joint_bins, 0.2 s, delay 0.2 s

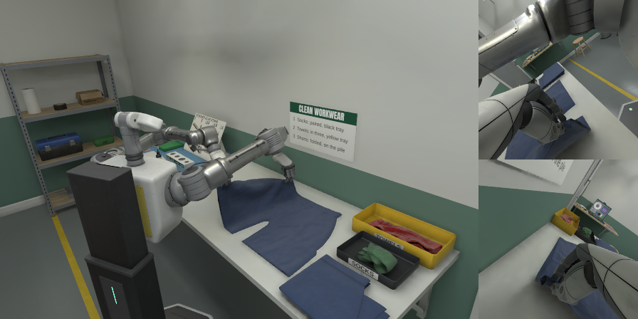R joints 93 49 -106 53 -92 100 -45, 708 -395 99, 5 -3 -100, -45 -89 1, 0, tips 18 44 133, 24 61 135, 6 61 135, -12 58 131. L joints 92 24 -63 121 100 -59 -2, 356 -190 210, -2 -1 -100, 47 88 -2, 0, tips 18 -46 133, 26 -61 135, 7 -60 135, -11 -56 131. Torso joints 631. Base. Camera -751 -849 851, 82 42 -38, 43 -90 -6

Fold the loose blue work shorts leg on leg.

129 129 128 130 128 128 127 0 128 129 127 128 128 128 128 128 128 128 127 128 130 127 128 127 129 127 131 0 128 128 128 128 128 128 128 128 128 128 128 128 128 128 128 128
